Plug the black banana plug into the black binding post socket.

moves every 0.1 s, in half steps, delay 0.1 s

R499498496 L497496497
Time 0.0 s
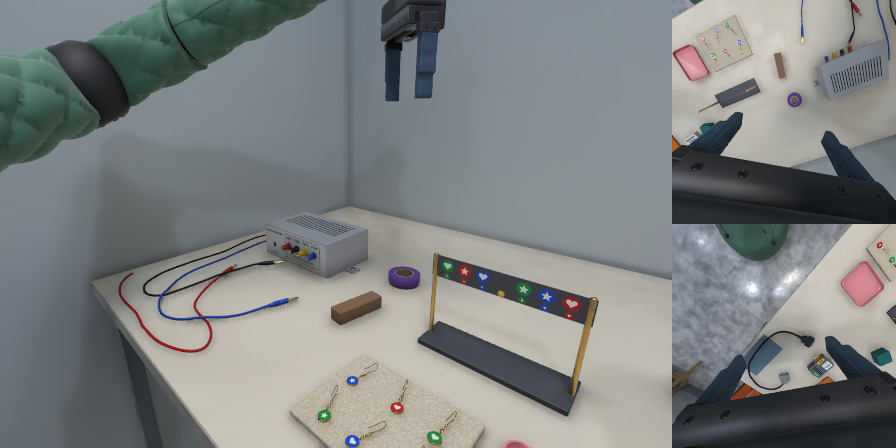C518 R558518237500600500483500599110e560479111 L526497383500600500483500599110e408490384

L499496496
hold
R497498499
Re504502511 Le506490500
Re506498509 Le504488500
Re506498509 L497496497e504488500
Re506500509 L497498497e504488500
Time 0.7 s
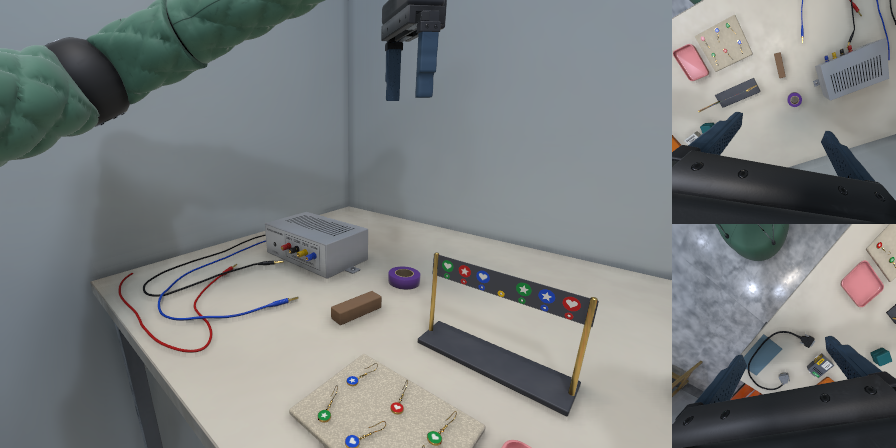C518 R558518237500600500483500599110e560478112 L526497383500600500483500599110e408489384

Re506498509 Le505488502
Re507494508 Le505484502
Re507494508 Le503484503
Re507494508 Le503482501
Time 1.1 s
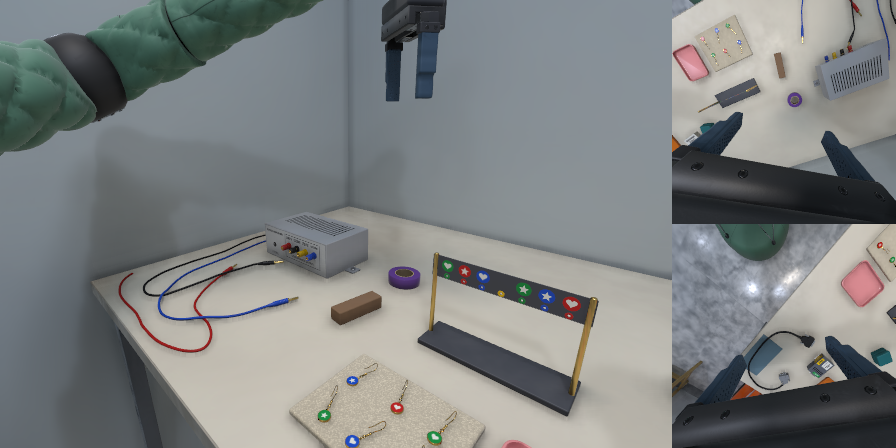C518 R558518237500600500483500599110e561476111 L526497383500600500483500599110e407487384

Re507494508 Le503480501
Re507492508 Le503480501
Re507490508 Le503478501
Re507490508 Le503478501
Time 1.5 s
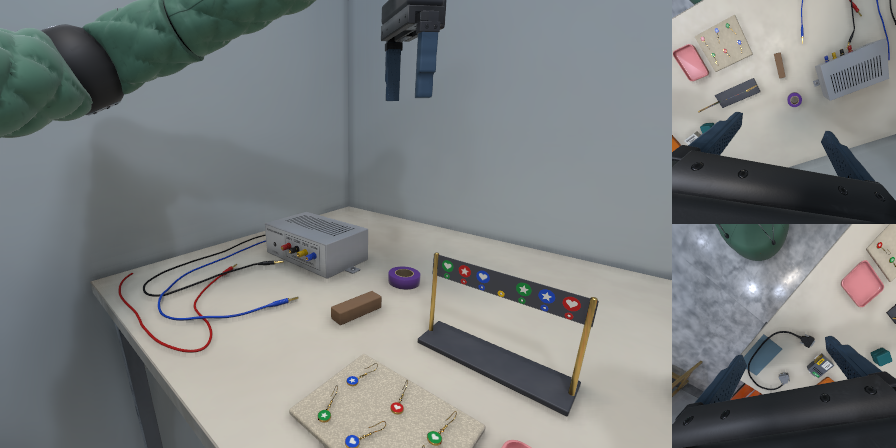C518 R558518237500600500483500599110e562473111 L526497383500600500483500599110e406485385

Re507490508 L497498499e503476501
Re507490508 Le503474501
Re507488508 Le503472501
R499498496e507488508 Le503472501
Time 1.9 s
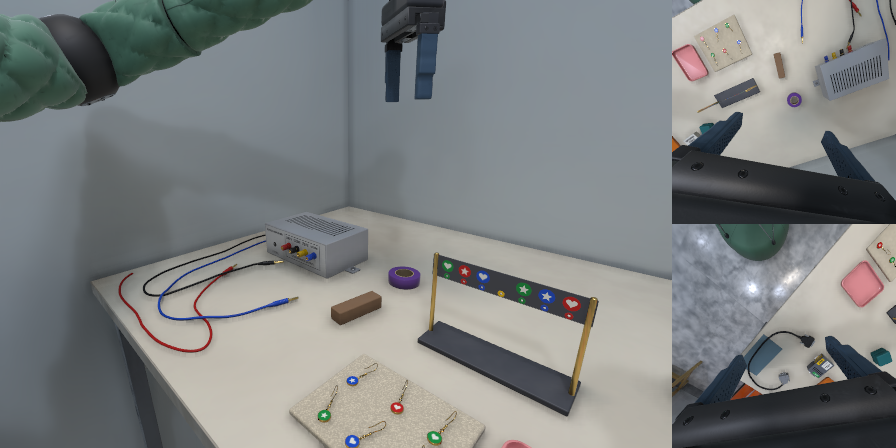C518 R558518237500600500483500599110e562470111 L526498384500600500483500599110e405481385

Re508488510 Le503472501
Re508488510 Le503470501
Re508486510 Le503468501
Re508486510 Le503468501
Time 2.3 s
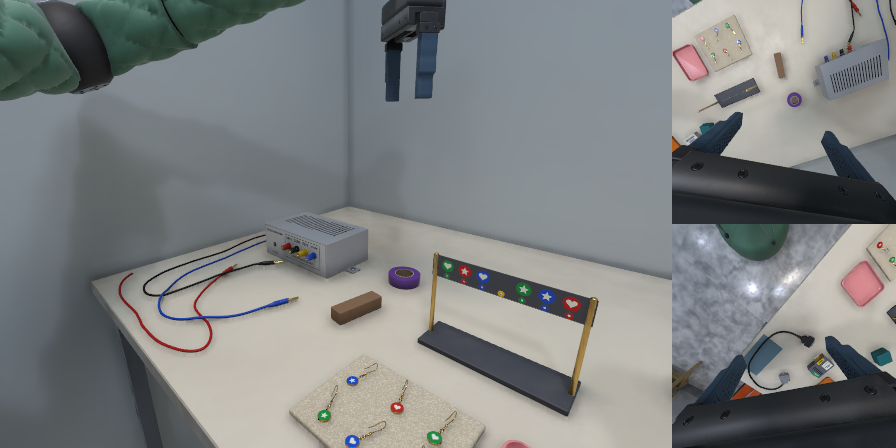C518 R558518237500600500483500599110e563466111 L526498384500600500483500599110e404477386

Re506484510 Le503464501
Re506486510 Le503464501
Re506488510 Le504464500
R499498498e506488510 Le504464500
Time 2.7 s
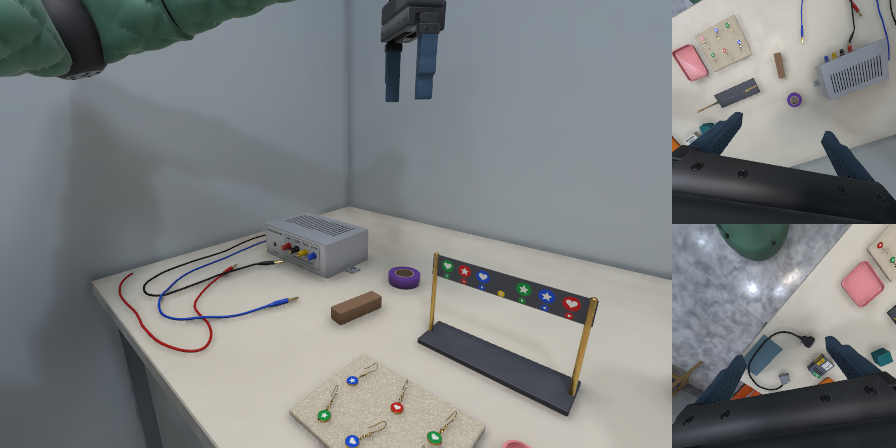C518 R558518237500600500483500599110e564462111 L526498384500600500483500599110e403472386

Re506486510 Le504462500
Re506486510 Le504460500
Re506484510 Le504458500
Re504484511 Le504456500
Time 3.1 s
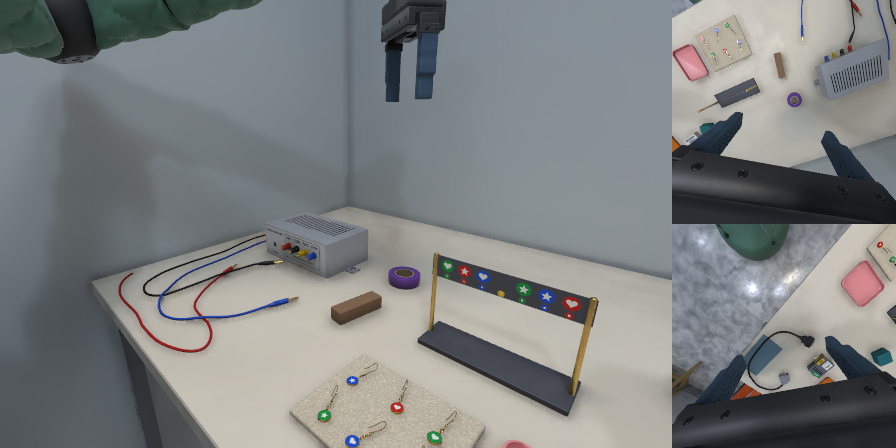C518 R558518237500600500483500599110e565457111 L526498383500600500483500599110e401467386

Re504488511 Le506458500
Re504492511 Le506464500
Re504492511 Le507464502
Re504488511 Le507458502
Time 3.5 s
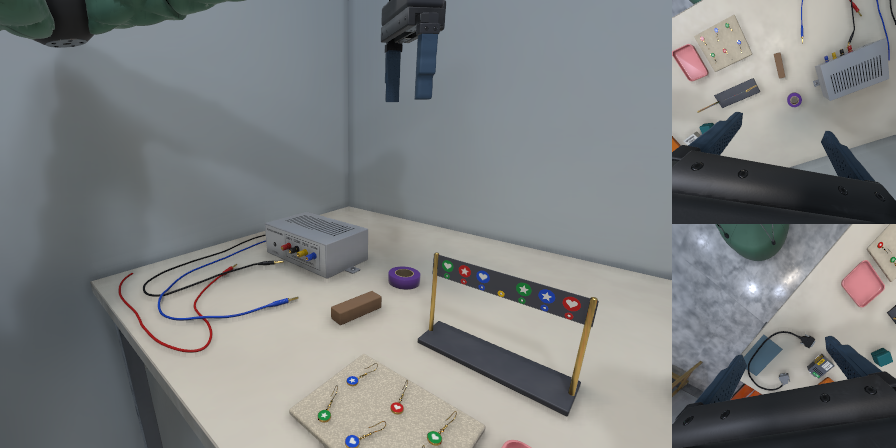C518 R558518237500600500483500599110e566454111 L526498384500600500483500599110e400462387

Re504486511 Le509450501
Re504484511 Le509448501
Re503484512 Le509448501
Re503486512 Le509450501
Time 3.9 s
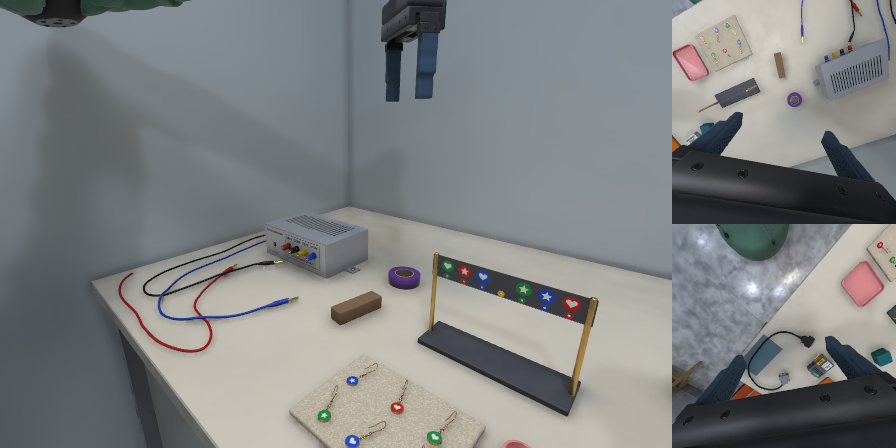C518 R558518237500600500483500599110e566449111 L526498383500600500483500599110e399455387

Re503490512 Le511452500
Re503490512 Le512454502
Re503490512 Le512452502
Re503488512 Le513448501
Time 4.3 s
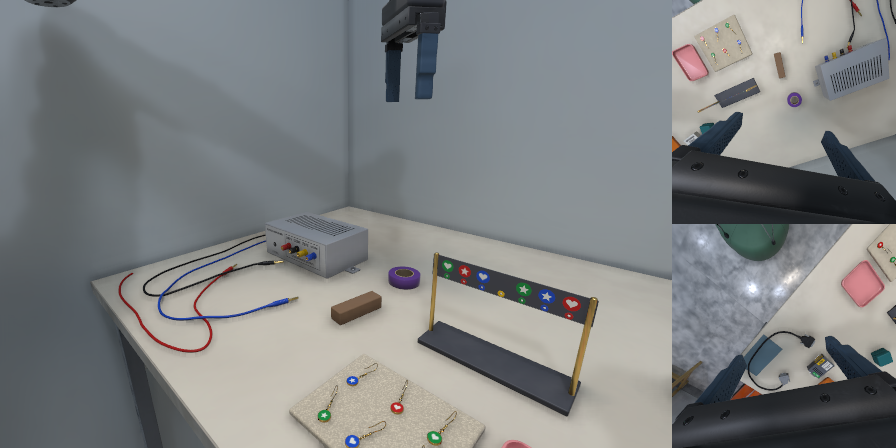C518 R558518237500600500483500599110e567446112 L526498384500600500483500599110e399449386

Re503488512 Le513446501
R497496497e503488512 Le515446500
Re501488513 L497494497e515446500
Re501488514 Le516446502
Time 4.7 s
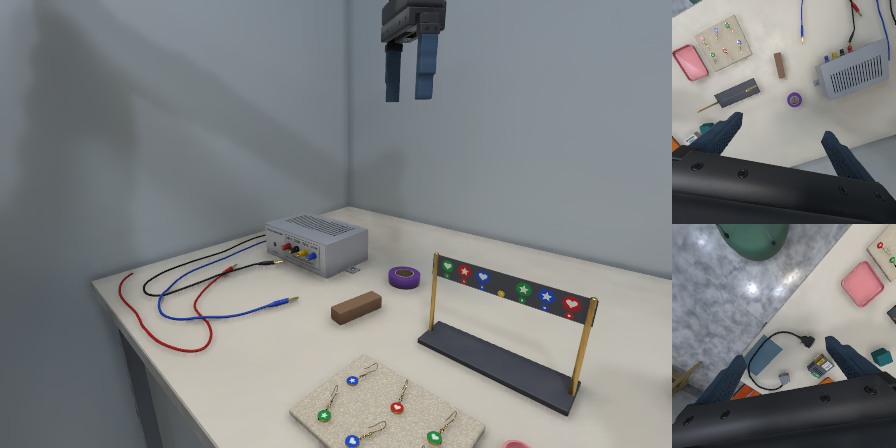C518 R558518237500600500483500599110e567442112 L526498383500600500483500599110e399441386

Re501488514 Le518444502
Re501488514 Le520442501
R499496498e501490513 Le520444501
Re501492513 Le520450501
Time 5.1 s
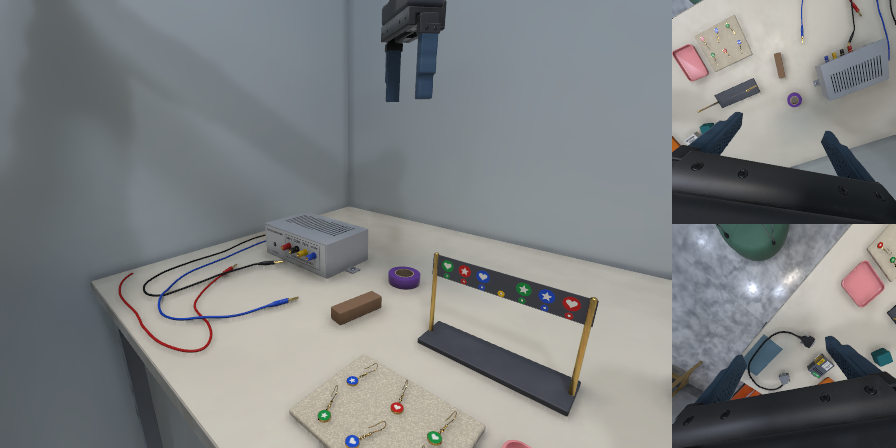C518 R558518237500600500483500599110e567438113 L526498383500600500483500599110e399434387

Re501496513 Le520456501
Re501498513 L497494497e520460503
Re501496513 Le520460503
hold
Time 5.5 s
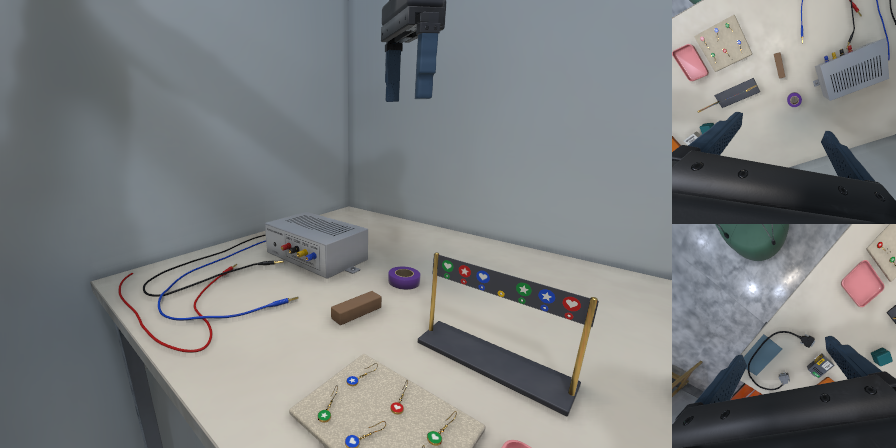C518 R558518237500600500483500599110e567436113 L526497384500600500483500599110e399428387

Re500500511 Le520468503
R497496497
hold
Le520476501
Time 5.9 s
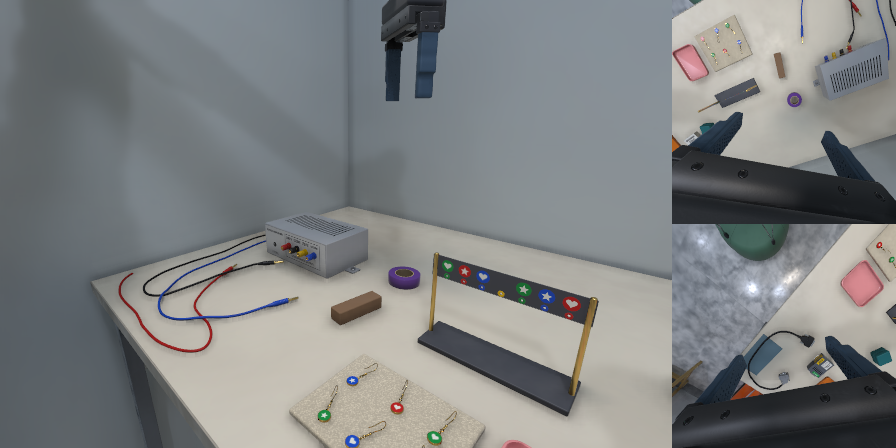C518 R558518237500600500483500599110e567434114 L526498383500600500483500599110e399425387

hold
hold
hold
hold
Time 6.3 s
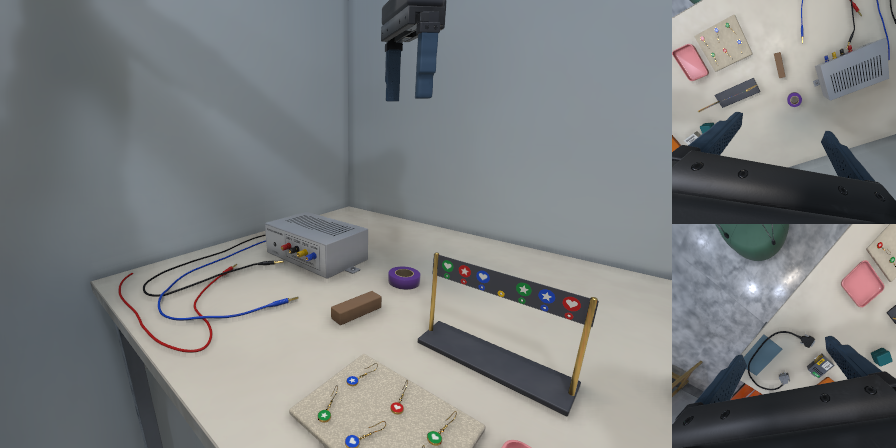C518 R558518237500600500483500599110e567434114 L526498383500600500483500599110e399425387

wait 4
L499494496
L499494496500498500500
L499494496
L499492498500498500500
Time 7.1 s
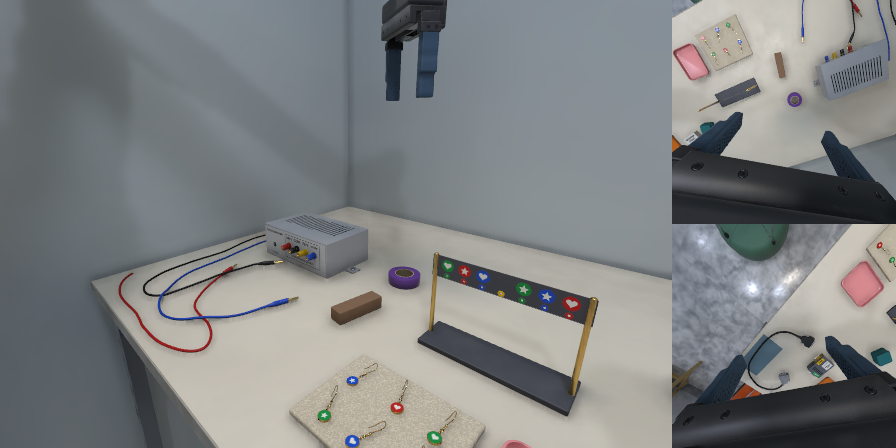C518 R558518237500600500483500599110e567434114 L526497383500600500482500598110e400424387

hold
L499492496503498501500
L499492496503496501500
L500490496
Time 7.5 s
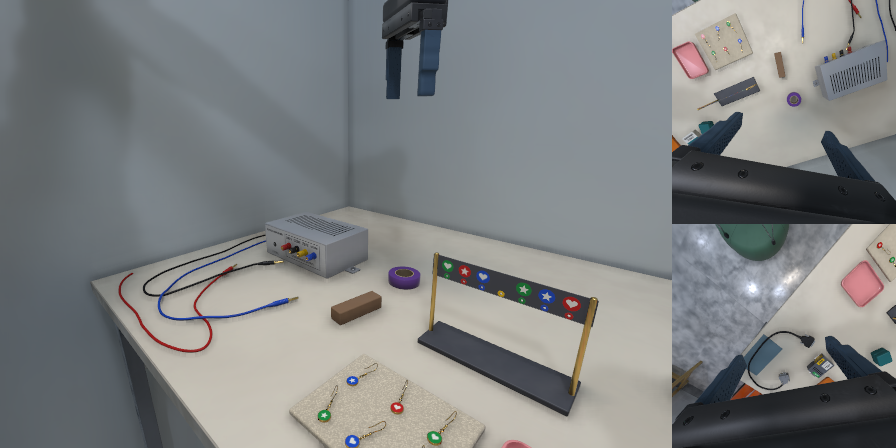C518 R558518237500600500483500599110e567434114 L526497383499600501481499598110e400424387

L501490497500496500500
L501490497500496500500e525484503
L501492497500496500500e523488504
L500492496501496502500e525486503
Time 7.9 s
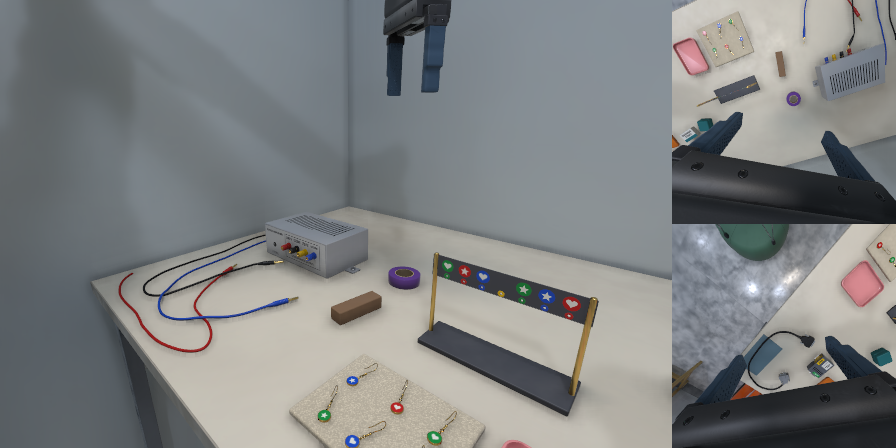C518 R558518237500600500483500599110e567434114 L527496383499600501478499597110e401423387

L502490495501496502500e527484502
L502490495500496500500
L503490497500494500500
L503490497501494502500
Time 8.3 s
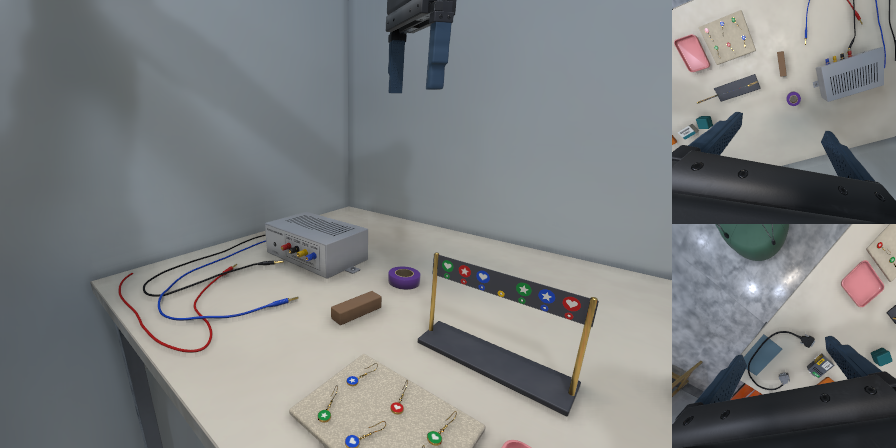C518 R558518237500600500483500599110e567434114 L528495383498600501475499597110e402423387

L502490495503494501500e527488502
L504490494502494499500e525492503
L504490494500494500500e527490502
L504490494501494502500e527490504
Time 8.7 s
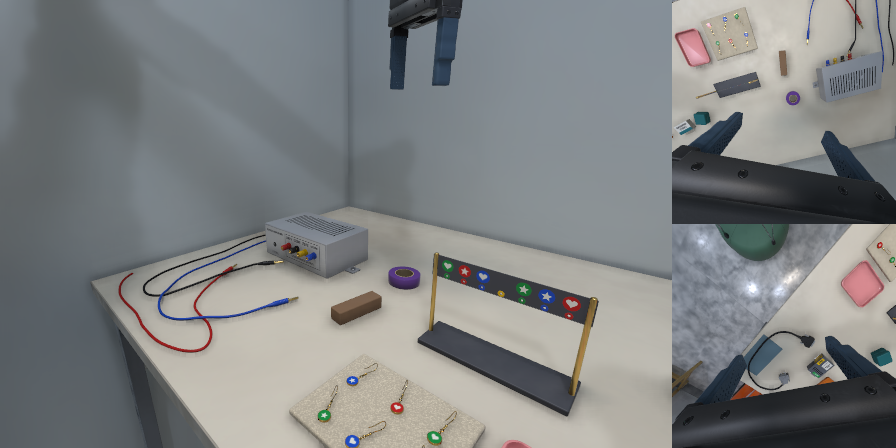C518 R558518237500600500483500599110e567435114 L529493383498600502470498595110e404423387

L503490492501494502500e529494502
L505490491501492502500e529496503
L508490493500492500500e529496502
L506492493500492500500e529498503
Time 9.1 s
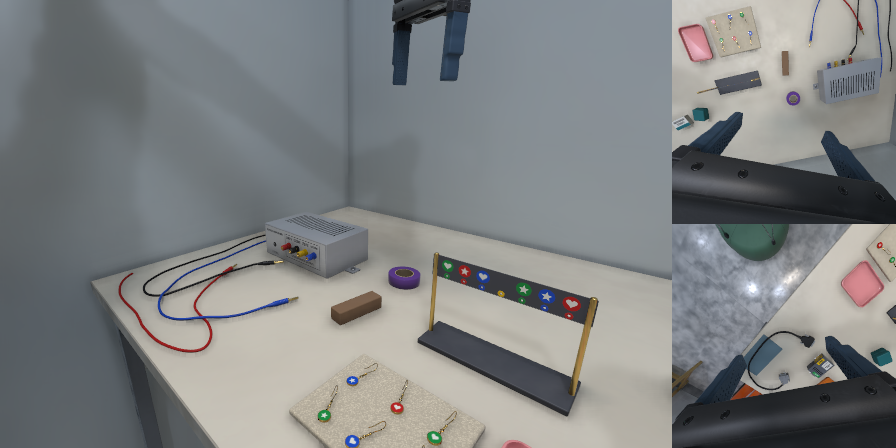C518 R558518237500600500483500599110e567434114 L531492382496600502465497594110e406423387

L505492491500492500500e529498502
L505492491501492502500e529500503
L505492491500492500500e529502502
L505492491498492501500e529500502
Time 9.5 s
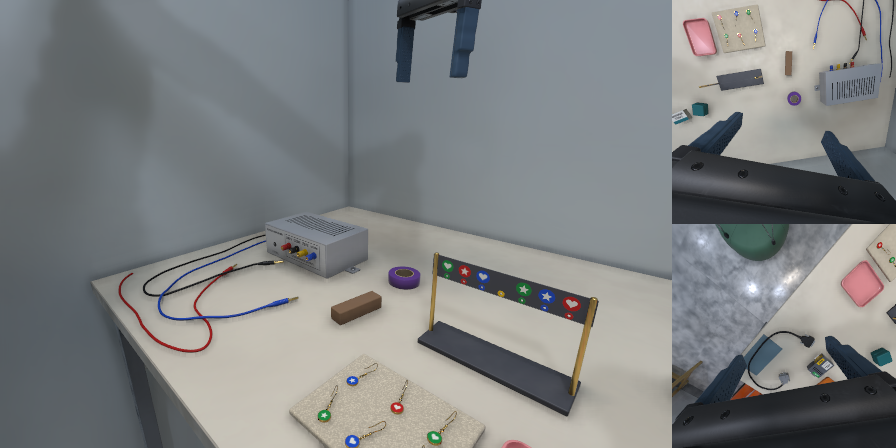C518 R558518237500600500483500599110e567434114 L533491381496600502460497592110e408423387

L507492491498492501500e529502502
Re500508511 L507494491501492502500e530506501
L504494490501492502500e529508502
Re500506511 L504494490498492501500e528508500
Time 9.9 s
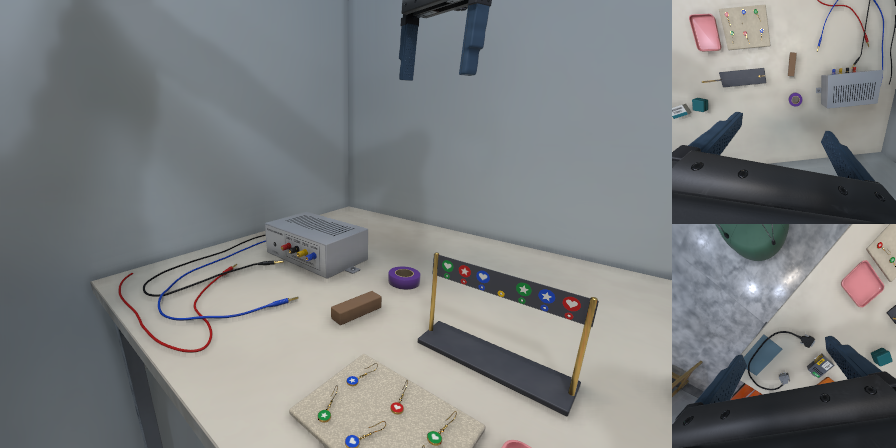C518 R558518237500600500483500599110e567435114 L534491379495600501454497589110e410424387

L504494490498490501500e528510500
Re500508511 L504498490499490503500e528512500
Re501500513 L506496489498490501500e529516502
L504498490498490501500e525514499
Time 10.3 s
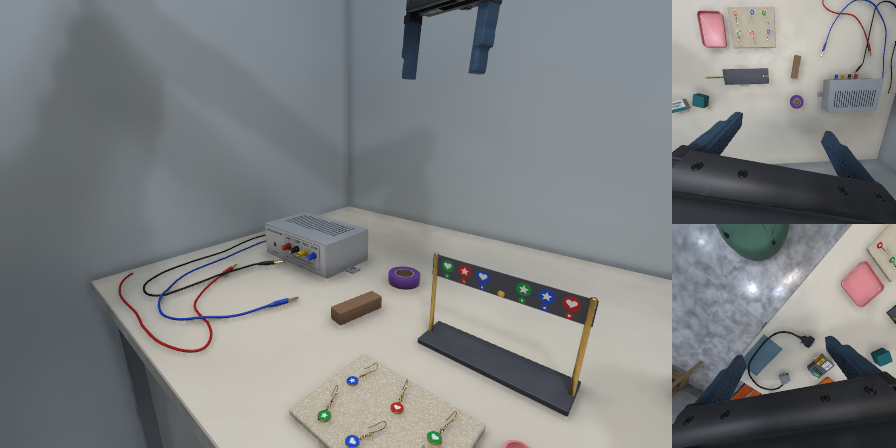C518 R558518237500600500483500599110e566435113 L536490378493600499448497586110e412426387

L503498490498490501500e523516497
L503498490498490501500e525516499
L503498490499490503500e527518498
L503498490499490503500e525520499
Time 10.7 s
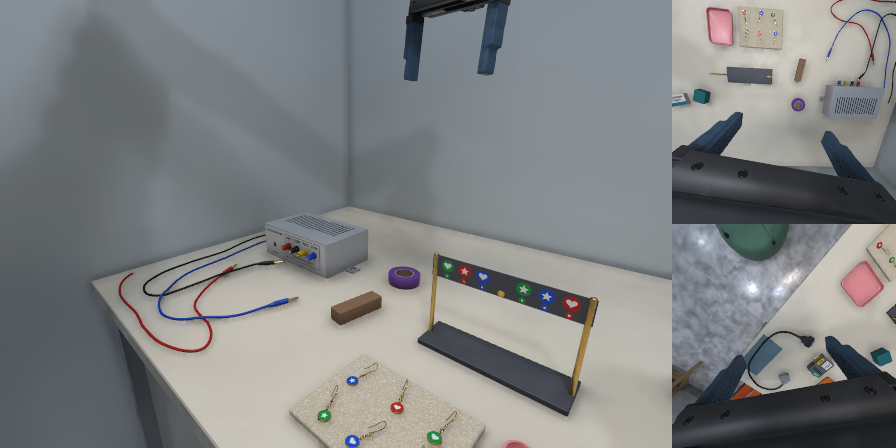C518 R558518237500600500483500599110e567434114 L537491376493600497442498581110e414428387

L501500491498490501500e521520498
L500500494498490501500e521520498
L500500494498490501500e523526497
L500502494498490501500
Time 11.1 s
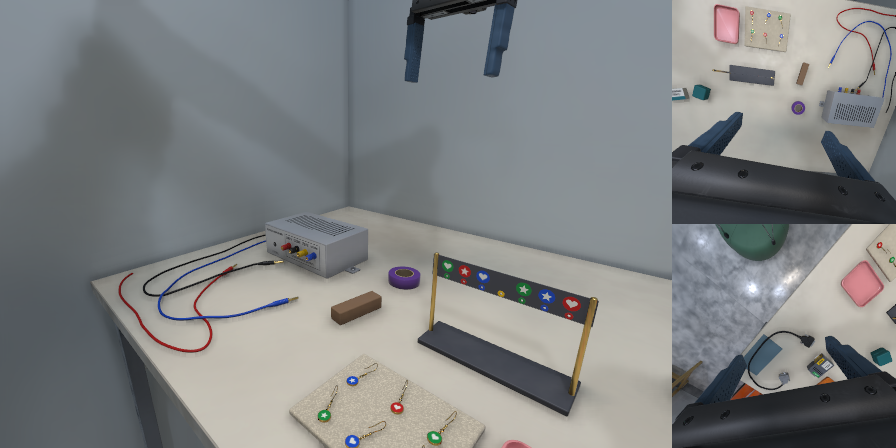C518 R558518237500600500483500599110e567434114 L538492375492600495436498577110e415431387

L497502493499488503500e516526498
L496500495499488503500e516526498
L494502496497488503500e518530497
L494502496496488501500
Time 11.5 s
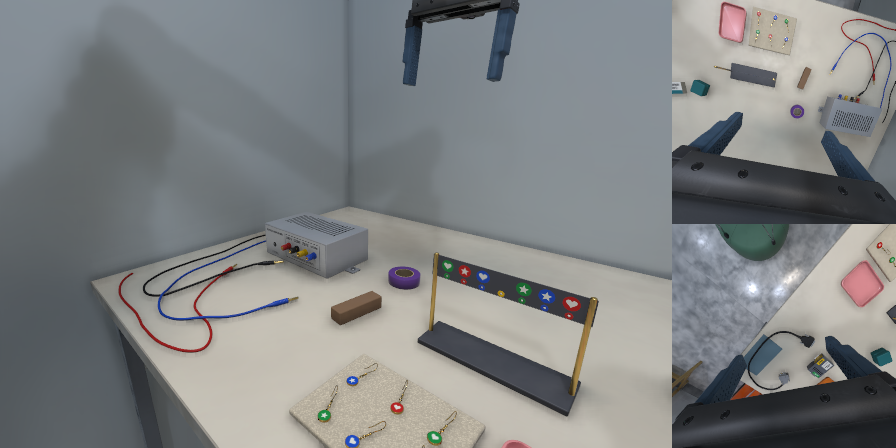C518 R558518237500600500483500599110e567434114 L537493374491599493430498571110e415435387

L494504496496490501500e514530497
L495502498498488501500
L493504498499488503500e516534496
L493500498499488503500
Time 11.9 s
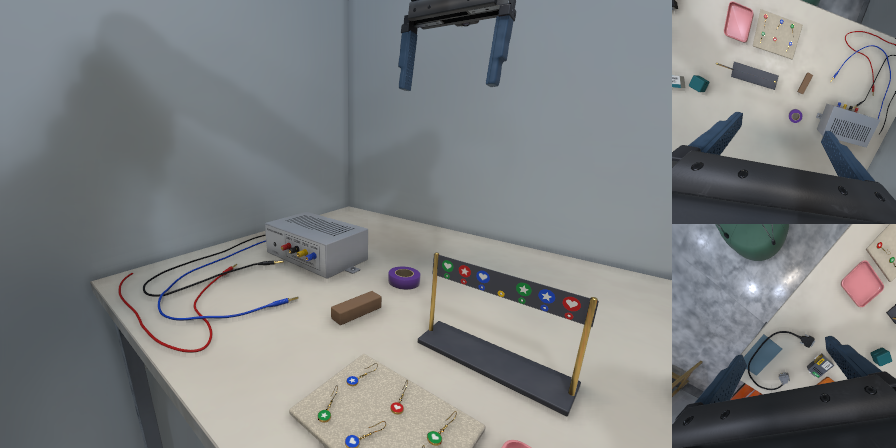C518 R558518237500600500483500599110e567434114 L537494374490599490424499565110e415438387

L490504497497490503500e511536496
L490500502496490501500e511534496
L488504503497488503500e511532496
L486502503499488503500e511532496
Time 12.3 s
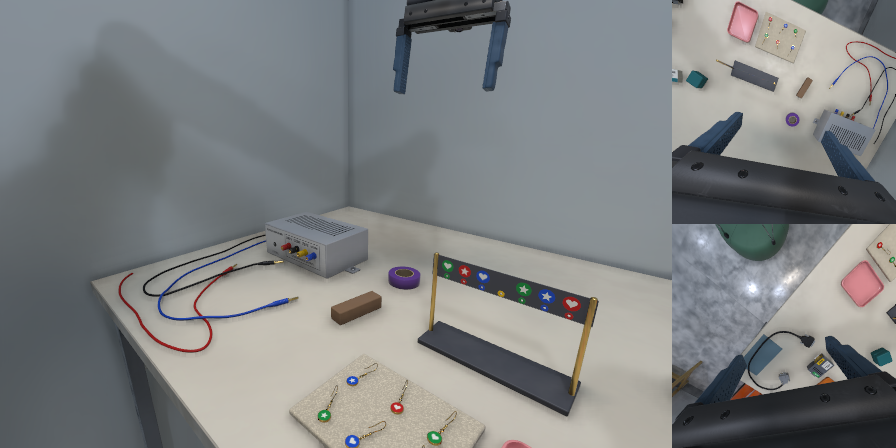C518 R558518237500600500483500599110e567434114 L535495375489599487419499558110e414442386

L488504503499488503500e507534495
L486504503499488503500e507532495
L486502503499488503500e509534494
L486502503499490503500e509534494
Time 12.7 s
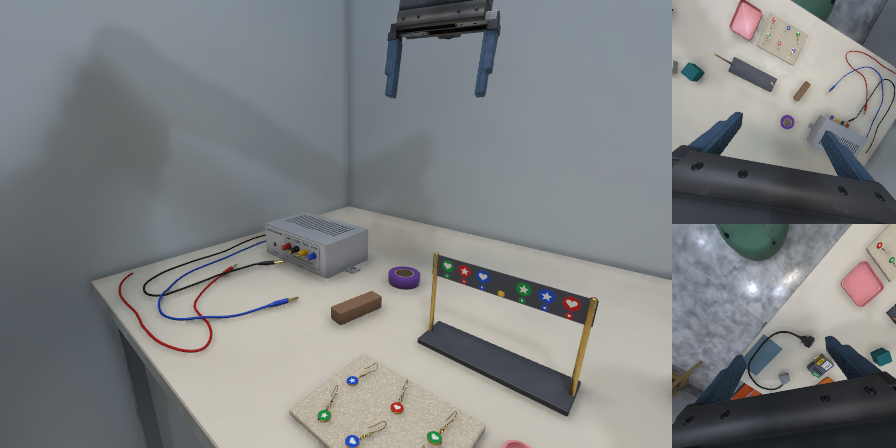C518 R558518237500600500483500599110e567434114 L533497376488598485414498551110e412445386

L487502505499490503500e504536494
L485502506498490501500e504534494
L484502504496490501500e504534494
L484500504497490503500e510536494
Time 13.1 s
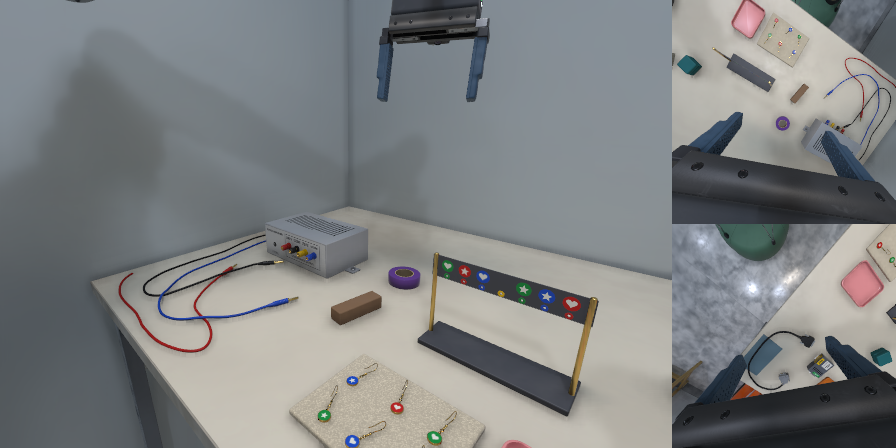C518 R558518237500600500483500599110e567434114 L530498377488598482410497544110e410447385

L485500506499490503500e510536494
L485500506501492502500e506534493
L485500506499492503500e506534493
L484500504499492503500e506534493
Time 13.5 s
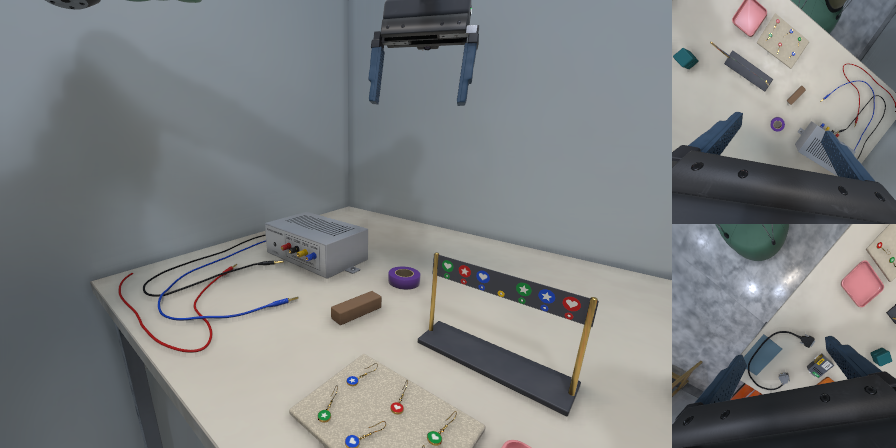C518 R558518237500600500483500599110e567434114 L528499379488597480408496538110e408449385

L483500507499492503500e506534493
L483500507499492503500e506534493
L485500506501492502500e506534493
L487498505501492502500e510532494
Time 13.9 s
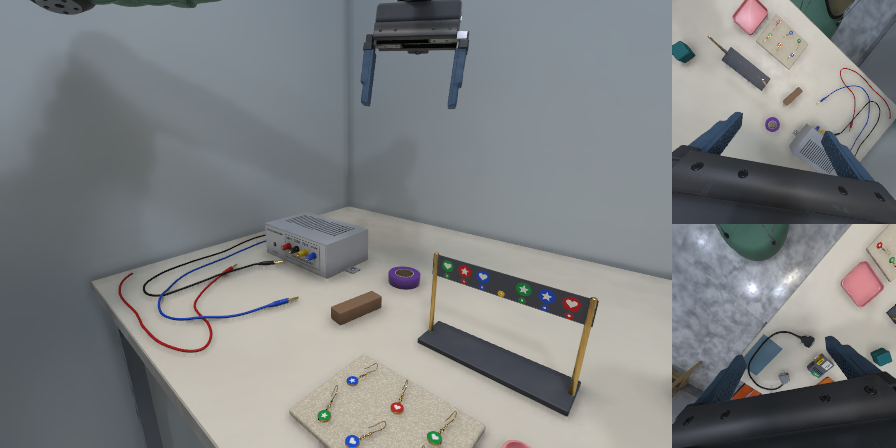C518 R558518237500600500483500599110e567434114 L525500381487597478406495533110e406451384

L486498503499494503500e509528494
L486498503498494501500e509530494
L486498503500494500500e506532493
L486498503e510532494
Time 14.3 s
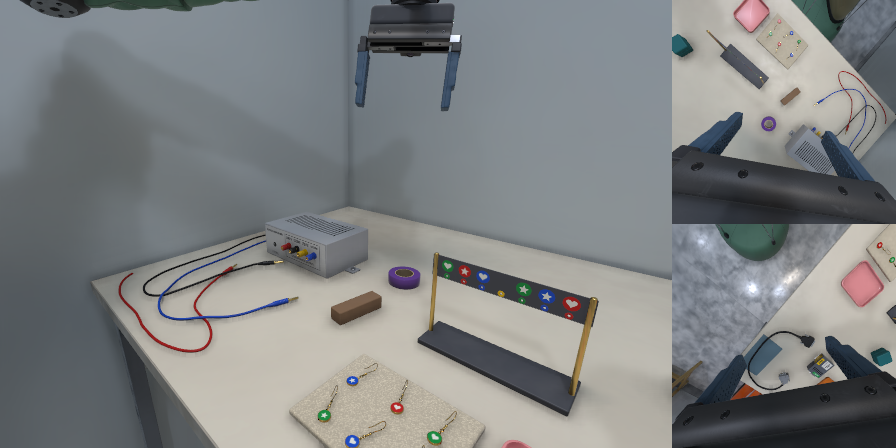C518 R558518237500600500483500599110e567434114 L523500382487597477404494528110e404452384

L488498503501496502500e510530494
L488498503e513528495
L490496502500496500500e513526495
L492498501500496500500
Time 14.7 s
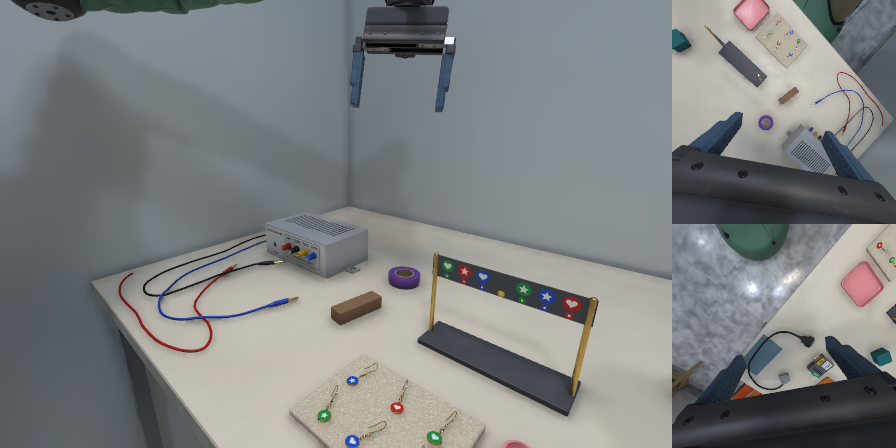C518 R558518237500600500483500599110e567434114 L522500383487596477404493526110e402453384

L492498501
hold
L493496498
hold
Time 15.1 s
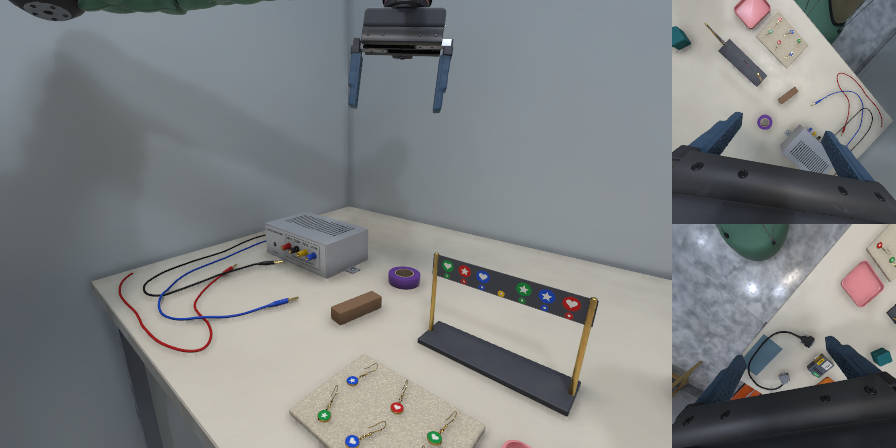C518 R558518237500600500483500599110e567434114 L521501384487596477403493524110e402453384

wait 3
L493496498
L490494497
L490492496
hold
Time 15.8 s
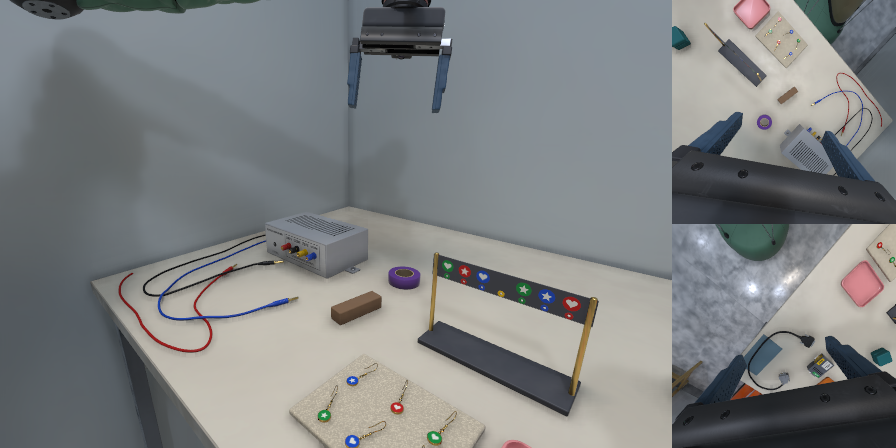C518 R558518237500600500483500599110e567434114 L521500384487596477403493524110e401452384

L495496498
hold
hold
L495496498500498500500
